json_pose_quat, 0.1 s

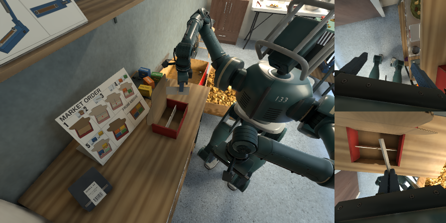R 289 -334 216, -2 -2 -100, -72 -69 3, 2. L 478 54 168, 0 0 -100, 0 -100 0, 110. Base. Camera 793 79 752, -47 -48 -74, -71 70 -1
{"right": {"position": [0.289, -0.334, 0.216], "rotation": [0.015, 0.920, -0.392, -0.007], "gripper": 0.002}, "left": {"position": [0.478, 0.054, 0.168], "rotation": [0.000, -1.000, 0.000, 0.000], "gripper": 0.110}, "base": [0.000, 0.000, 0.000]}

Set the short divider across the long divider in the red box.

{"right": {"position": [0.331, -0.326, 0.171], "rotation": [0.008, 0.872, -0.490, -0.003], "gripper": 0.003}}
